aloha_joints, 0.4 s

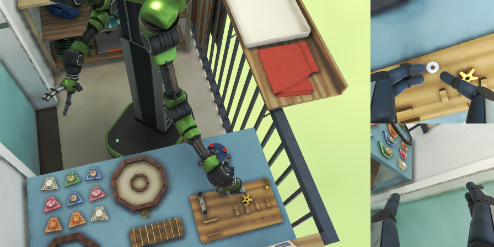R joints -10 -45 138 7 -49 12, 391 -169 226, 99 7 -15, 16 -26 95, 126, tips 0 -75 146, 12 74 147, -12 74 147. L joints 62 16 74 -36 -64 -121, 277 718 30, -3 5 -100, -38 92 5, 27, tips 0 22 130, 12 -21 131, -12 -22 131. Torso joints 756. Base. Camera 811 724 1674, -40 -20 -89, -51 86 3
[1.074, 0.272, 1.294, -0.629, -1.124, -2.110, 0.21, 0.000, 0.022, 0.130, 0.012, -0.021, 0.131, -0.012, -0.022, 0.131, -0.181, -0.791, 2.403, 0.126, -0.859, 0.209, 1.00, 0.000, -0.075, 0.146, 0.012, 0.074, 0.147, -0.012, 0.074, 0.147, 0.756, 0.000, 0.000, 0.000]

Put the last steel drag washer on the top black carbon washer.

[1.075, 0.272, 1.284, -0.629, -1.112, -2.101, 0.21, 0.000, 0.022, 0.130, 0.012, -0.021, 0.131, -0.012, -0.022, 0.131, -0.181, -0.791, 2.403, 0.125, -0.859, 0.210, 1.00, 0.000, -0.075, 0.146, 0.012, 0.074, 0.147, -0.012, 0.074, 0.147, 0.756, 0.000, 0.000, 0.000]
